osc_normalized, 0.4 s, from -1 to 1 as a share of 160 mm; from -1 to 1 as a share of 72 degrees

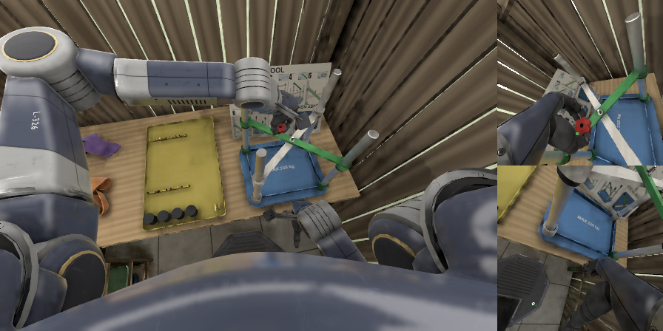R 167 -169 927, -40 2 -92, 88 -26 -39, 96, tips 15 -12 123, 21 106 124, 4 106 125, -13 107 122, -28 104 102. L 422 -136 1121, -1 0 -100, -66 75 1, 28, tips 15 -25 124, 24 -68 126, 6 -68 125, -10 -42 56, -22 -42 51. Base. Head -6 64. Camera 94 -7 1563, 43 -5 -90, -11 -99 0

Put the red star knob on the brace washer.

[-0.001, -0.004, -0.001, 0.000, 0.000, 0.000, -1.00, 0.000, 0.000, 0.000, 0.000, 0.000, 0.000, 0.000, 0.000, 0.000, 0.000, 0.000, 0.000, 0.000, 0.000, 0.000, 0.013, -0.286, -0.148, 0.005, -0.001, 0.136, 0.73, 0.000, 0.000, 0.000, 0.000, 0.000, 0.000, 0.000, 0.000, 0.000, 0.000, 0.000, 0.000, 0.000, 0.000, 0.000, 0.000, 0.000, 0.000, 0.000, 0.000]
